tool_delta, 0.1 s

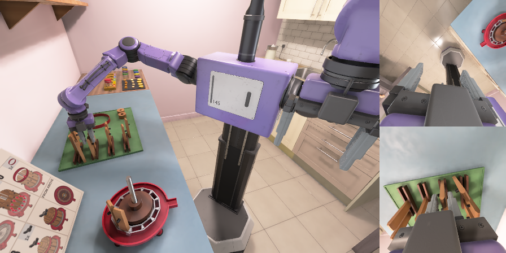R -457 500 619, 0 100 0, -92 0 -39, 25. L 223 201 235, 0 100 0, -81 0 58, 94. Base. Camera 1468, 1 56 83, 100 -2 0

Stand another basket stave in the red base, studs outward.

R500500504500500500500 L500500500 B500500500
